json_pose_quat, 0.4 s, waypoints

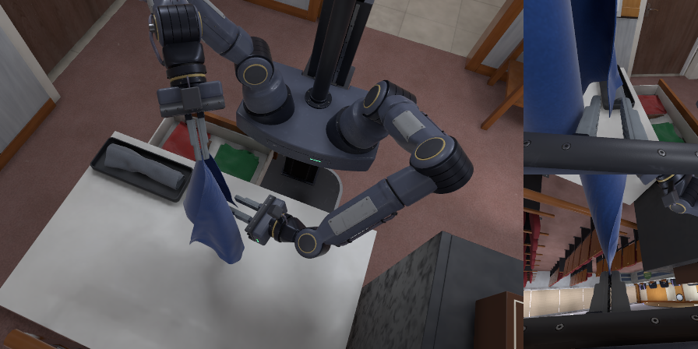R 509 -132 1357, 68 46 -58, -56 83 0, 2. L 466 -88 1066, -20 -94 -29, -98 20 0, 25. Base. Camera 808 71 1940, -45 -13 -88, -36 93 5
{"right": {"position": [0.509, -0.132, 1.357], "rotation": [0.440, -0.259, 0.849, 0.136], "gripper": 0.002}, "left": {"position": [0.466, -0.088, 1.066], "rotation": [0.462, 0.507, -0.624, 0.375], "gripper": 0.025}, "base": [0.000, 0.000, 0.000]}

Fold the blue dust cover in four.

{"right": {"position": [0.510, -0.131, 1.358], "rotation": [0.441, -0.264, 0.846, 0.139], "gripper": 0.000}, "left": {"position": [0.466, -0.087, 1.065], "gripper": 0.000}, "base": [0.000, 0.000, -0.001]}
